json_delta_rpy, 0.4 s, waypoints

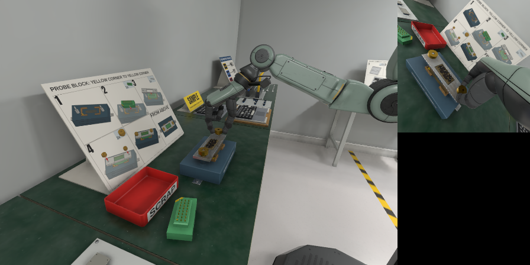R 538 165 91, 0 0 -100, 78 62 0, 10, tips 19 34 149, 21 76 150, 8 52 86, -13 48 76. Camera 206 703 353, 56 -72 -40, -78 -62 3

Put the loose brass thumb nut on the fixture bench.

{"arm": {"position": {"x": -0.9, "y": -6.7, "z": 25.0}, "rotation": {"roll": 0.2, "pitch": 0.0, "yaw": -0.4}, "grip": 0.00, "thumb": {"thumb_x": 0.9, "thumb_y": 13.8, "thumb_z": -3.8}, "index": {"index_x": 2.4, "index_y": -14.7, "index_z": -4.2}, "middle": {"middle_x": 0.1, "middle_y": 0.4, "middle_z": -6.9}, "ring": {"ring_x": 0.0, "ring_y": 1.3, "ring_z": -5.1}}}
